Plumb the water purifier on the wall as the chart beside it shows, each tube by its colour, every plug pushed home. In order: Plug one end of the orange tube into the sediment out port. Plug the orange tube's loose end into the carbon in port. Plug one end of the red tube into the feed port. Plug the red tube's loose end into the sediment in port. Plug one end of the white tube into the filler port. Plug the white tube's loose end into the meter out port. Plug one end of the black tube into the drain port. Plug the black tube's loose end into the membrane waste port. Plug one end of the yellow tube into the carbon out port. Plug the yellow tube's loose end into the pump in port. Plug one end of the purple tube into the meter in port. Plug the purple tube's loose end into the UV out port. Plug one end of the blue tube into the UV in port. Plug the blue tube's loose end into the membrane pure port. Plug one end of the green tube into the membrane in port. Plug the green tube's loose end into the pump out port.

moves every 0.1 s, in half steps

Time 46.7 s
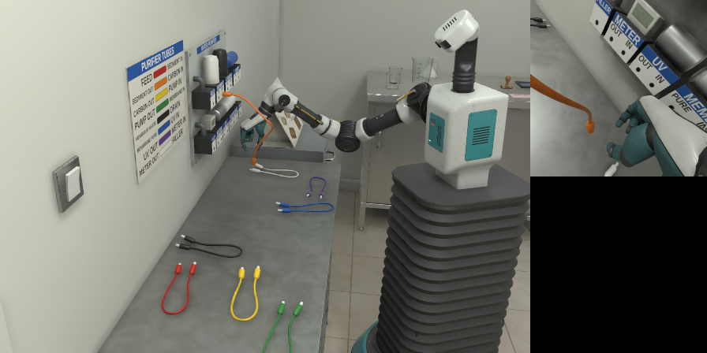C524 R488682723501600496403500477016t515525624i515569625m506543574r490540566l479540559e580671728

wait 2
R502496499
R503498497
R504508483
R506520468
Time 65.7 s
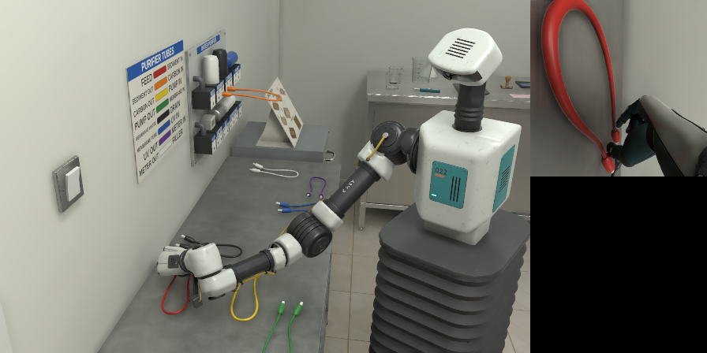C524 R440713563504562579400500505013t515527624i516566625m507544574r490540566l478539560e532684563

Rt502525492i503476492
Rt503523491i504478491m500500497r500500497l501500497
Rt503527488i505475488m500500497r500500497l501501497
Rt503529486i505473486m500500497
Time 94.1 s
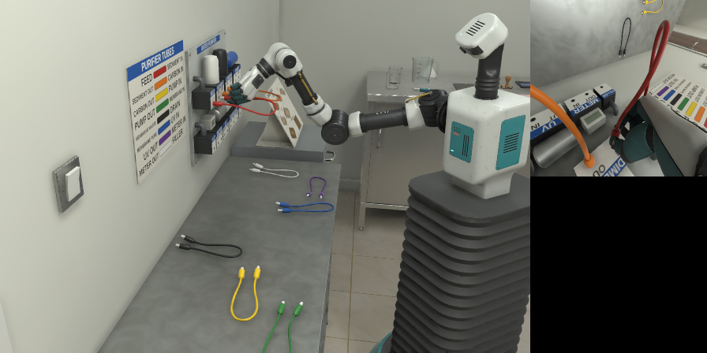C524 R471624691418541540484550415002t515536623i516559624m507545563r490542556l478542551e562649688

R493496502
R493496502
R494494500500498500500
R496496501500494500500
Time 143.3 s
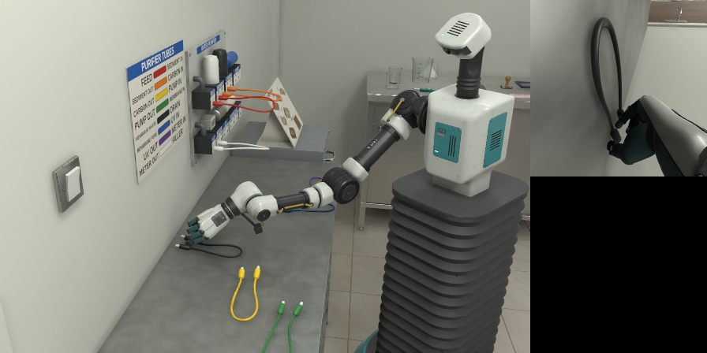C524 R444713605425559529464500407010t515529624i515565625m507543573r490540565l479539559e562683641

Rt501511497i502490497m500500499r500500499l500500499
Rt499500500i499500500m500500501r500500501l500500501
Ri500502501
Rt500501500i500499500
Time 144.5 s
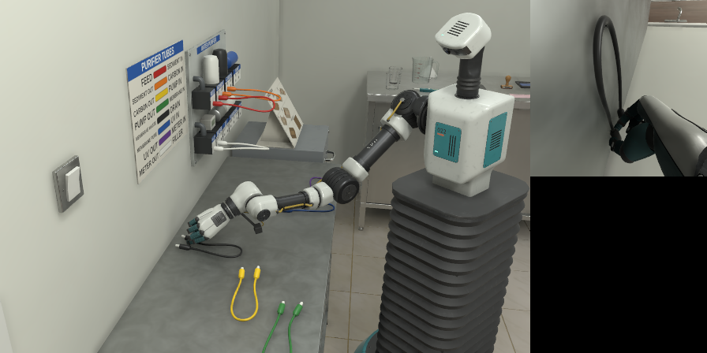C524 R444713605425559529464500407002t515534623i516559624m506543572r490540564l479539557e562683641

Rt505534483i507467482m500500497r500500497l501500497
Rt505534483i507466481m500500497r500500497l501501498
Rm500500497l501501498
Rm500500497r500500497l500500498
hold
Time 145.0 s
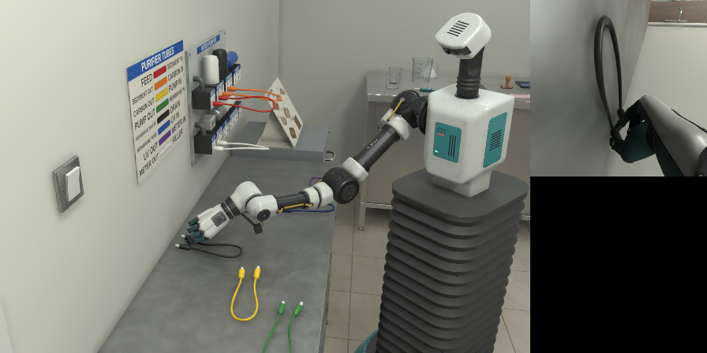C524 R444713605425559529464500407001t514535623i516559624m506544568r490540559l479540554e562683641

Rm500500497r500501497l500500498
hold
Rm500500497
R506494500t506534482r499501499l500501499
R519486497
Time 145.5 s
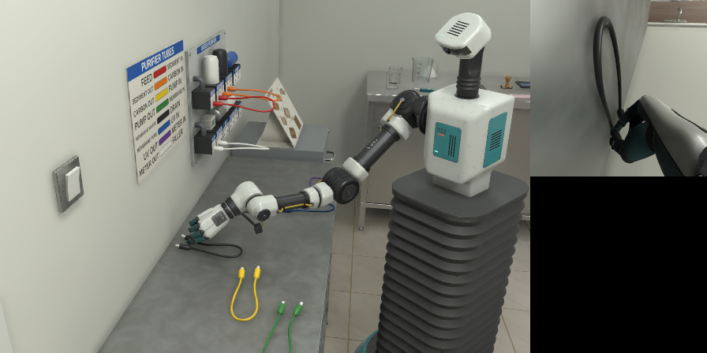C524 R445712605425559529464500407001t515535623i516559624m506544564r490541557l479540552e562683641

R537478493500498500500m500501498r500501499l500501499
R562464485
R582452479
R594428478501500502500
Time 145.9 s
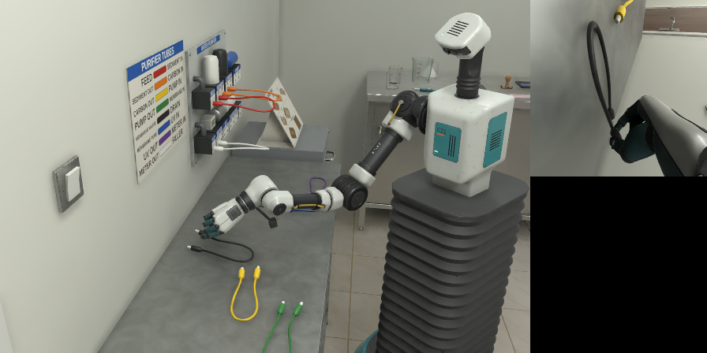C524 R458705602425559528465500406001t515535623i516559624m506545562r490542556l478541551e570690644

R589406483
R566380490501500504500
R542364498499500506500
R526354504499500506500
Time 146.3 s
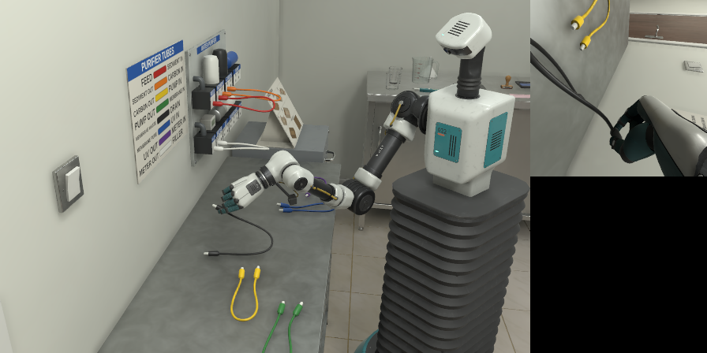C524 R470681601422556528465498406001t515535623i516559624m506545562r490542556l478541551e575693641

R522354510500498506500
R526350513500496506500
R529354516500496508500
R534356521502496509500
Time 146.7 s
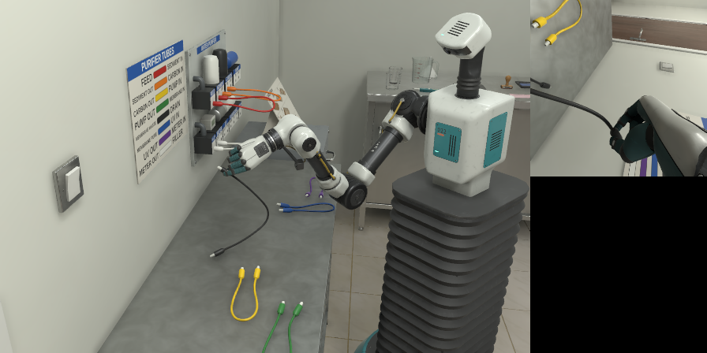C524 R475651604418552526468497405001t515535623i516559624m506545562r490542556l478541551e567685636

R541360525502494509500
R546368528502494509500
R550378531502494509500
R550392531504494509500
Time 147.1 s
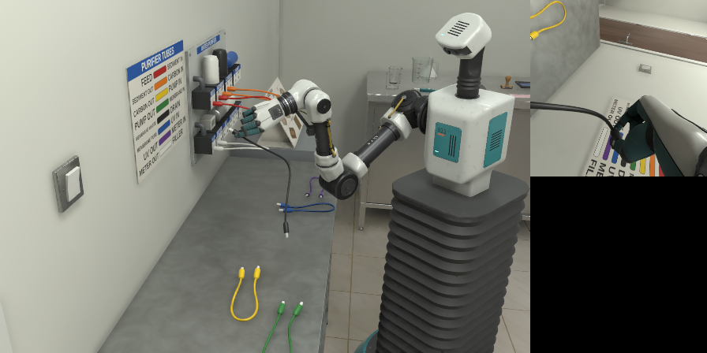C524 R484625610414546522473496404001t515535623i516559624m506545562r490542556l478541551e559674631

R548410529504494507500
R542430523502494507500
R532448519503496505500
R520472511
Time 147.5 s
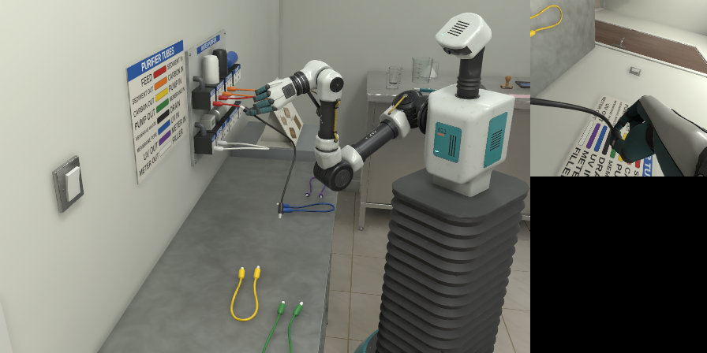C524 R491612614411542520477497403001t515535623i516559624m506545562r490542556l478541551e554666629

hold
R504496499
hold
hold
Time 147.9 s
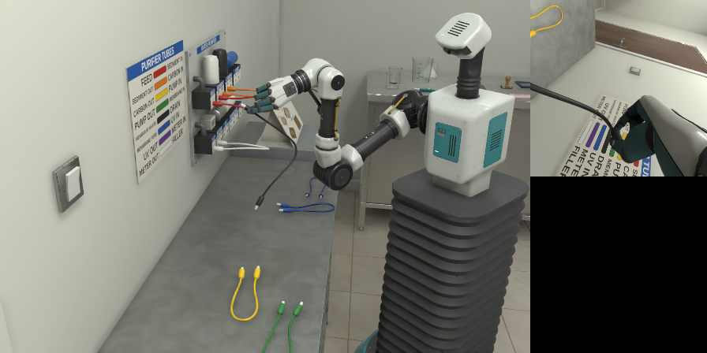C524 R491612615411542521476498403001t515535623i516559624m506545562r490542556l478541551e554665628

hold
R502496499
B498497496
B494492489
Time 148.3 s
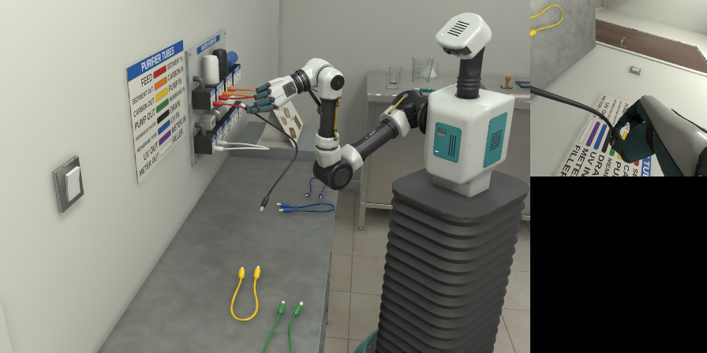C524 R491612616412542521476498403001t515535623i516559624m506545562r490542556l478541551e554665629

B489485481
B484479473
B479474466
B475469460
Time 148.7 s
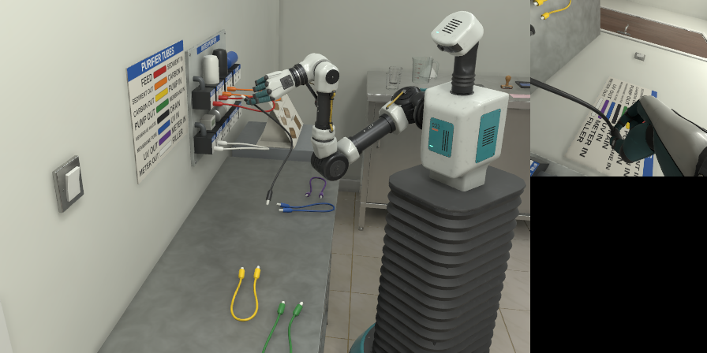C524 R490612642414542529467498406001t515535623i516559624m506545562r490542556l478541551e553665647

B473466455
B471464452
B469463450
B469461449
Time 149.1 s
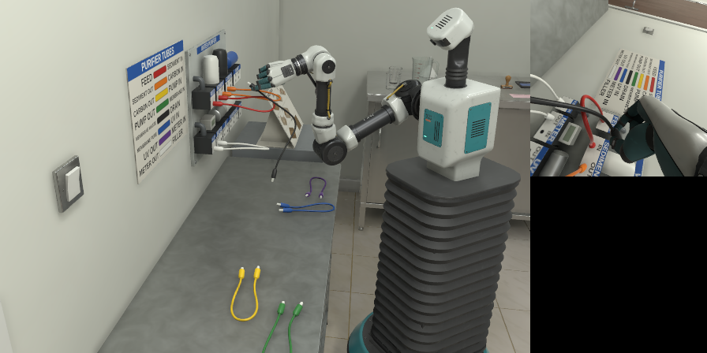C524 R494612685419542541454498411001t515535623i516559624m506545562r490542556l478541551e557665680

B470462450
B471465453
B473468457
B478472463
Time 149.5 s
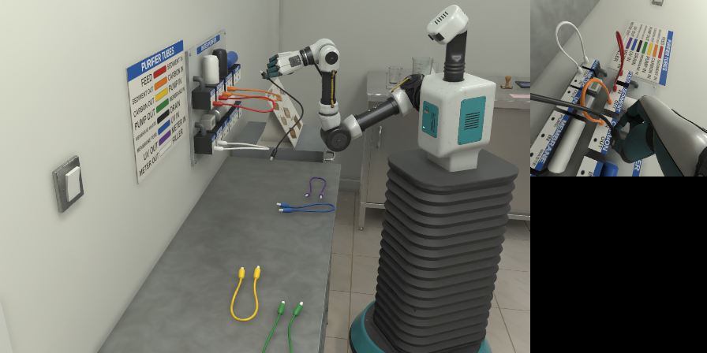C524 R503612725425542551443497418001t515535623i516559624m506545562r490542556l478541551e565665711

B482476470
B486482476
B491488484
hold
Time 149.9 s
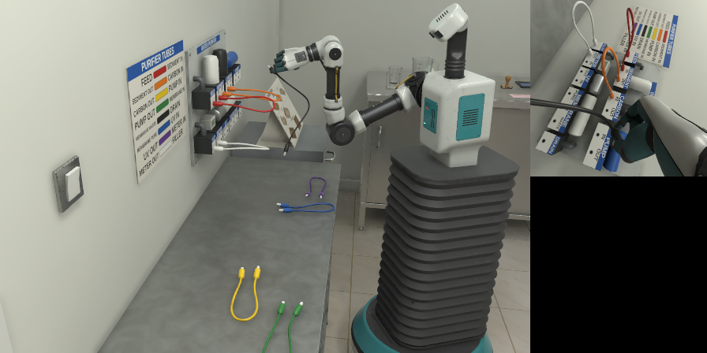C524 R509612743428542556438497422001t515535623i516559624m506545562r490542556l478541551e571665727

hold
hold
B500500500
hold
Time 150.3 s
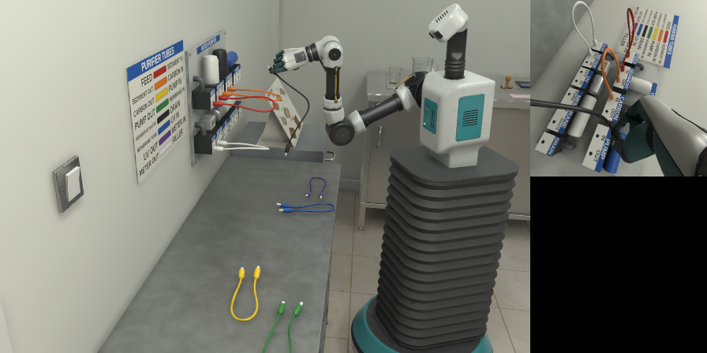C524 R508612741428542556438498422001t515535623i516559624m506545562r490542556l478541551e571665728

hold
R497510505503498495500
R482532508510492486500
R468560519519486476500
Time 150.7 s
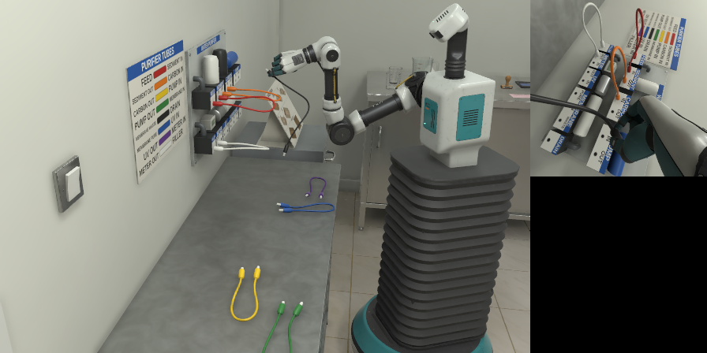C524 R506617743429544555441505420001t515535623i516559624m506545562r490542556l478541551e572666731

R463582532522484469500t507533483r499501499l500501500
R466598545522482462500
R474610555521478456500
R484610564518478455500
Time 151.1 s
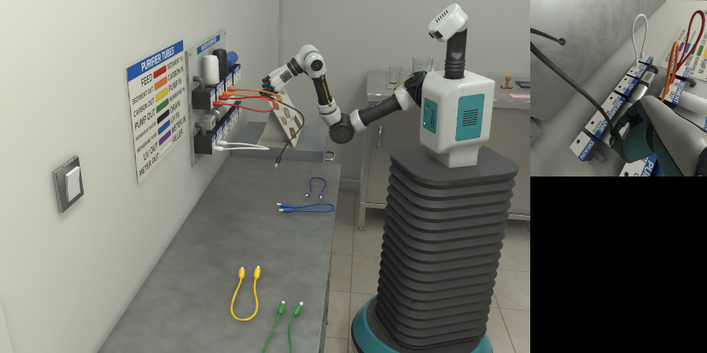C524 R499639754435554554458534416002t516535623i516559624m506545562r490543556l478542551e575669747

R491610570514480454500
R490600574509482457500
R481586576505486462500
R468560562503490472500
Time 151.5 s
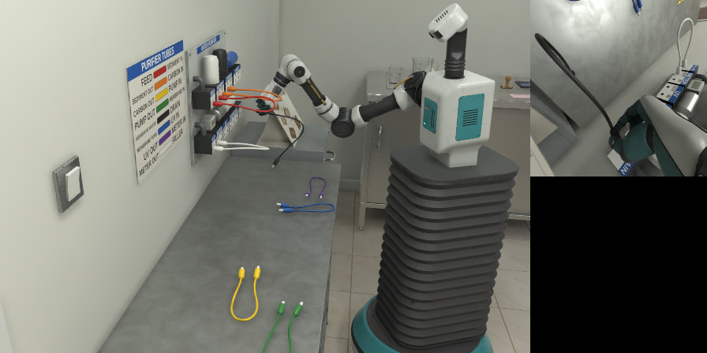C524 R495660769447568551480549415002t516535623i516559624m506545562r490543556l478542551e579668762

R454528534
R452504511501498496500
R459496498
R476492496502498500500
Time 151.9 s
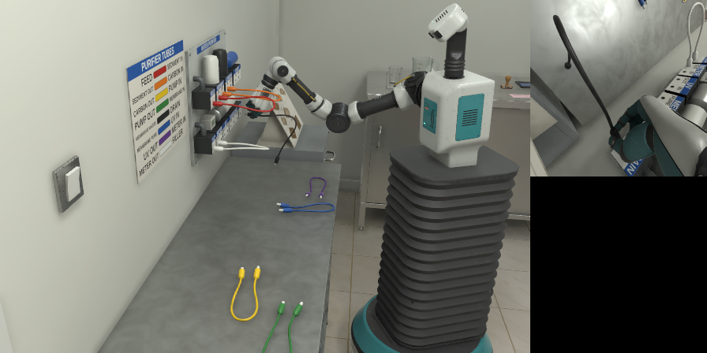C524 R486663772449570550484550415002t516535623i516559624m506545562r490543556l478542551e574662758

hold
R500494498
hold
hold
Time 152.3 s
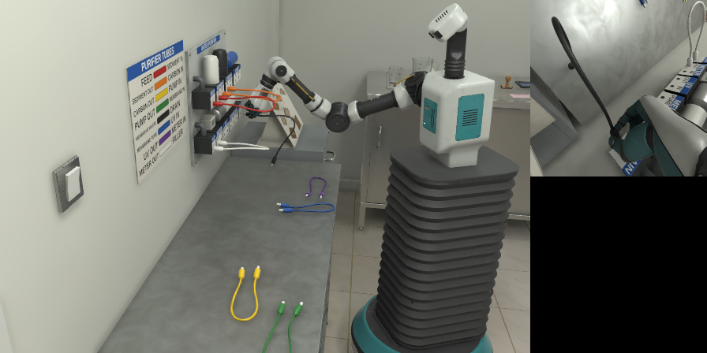C524 R485663772449570550484550415002t516535623i516559624m506545562r490543556l478542551e573661757

hold
Rt504533483
hold
hold
